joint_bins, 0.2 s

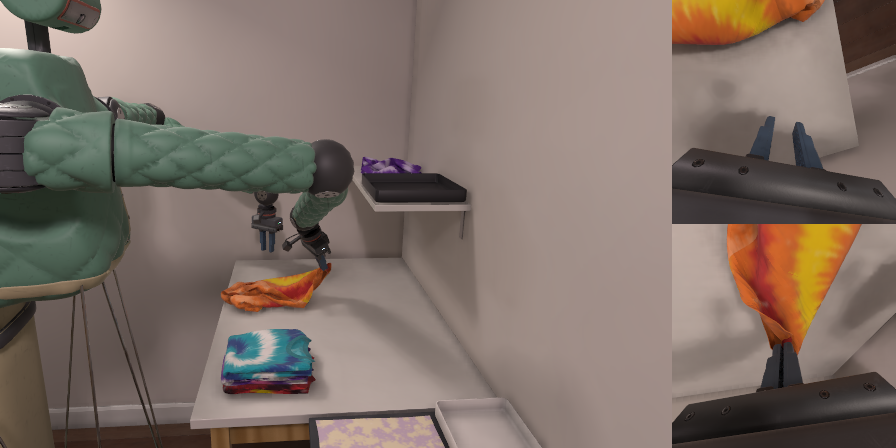R joints 86 -9 -116 82 -119 50 -92, 689 397 906, 34 29 -90, -37 92 16, 2. L joints 6 90 -37 112 77 -62 75, 520 638 894, 0 0 -100, -76 64 0, 26. Torso joints 822. Base. Camera 443 -1068 1472, 19 94 -27, 98 -19 2

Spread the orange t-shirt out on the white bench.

123 127 127 114 134 122 117 0 128 128 128 128 128 128 128 61 128 128 128 128
